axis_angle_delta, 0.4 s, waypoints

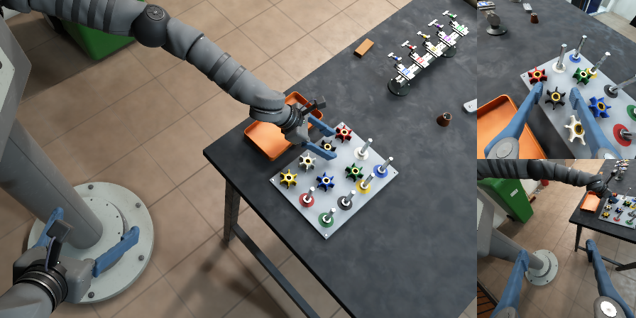R 361 -275 1138, 11 73 -67, 98 -19 -4, 124. L 867 81 850, 77 -3 -64, -4 -100 1, 59. Camera 590 -486 1846, 2 45 -89, 100 3 4

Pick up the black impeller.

right position: 0.0 0.0 0.0
left position: 0.0 0.0 -1.7
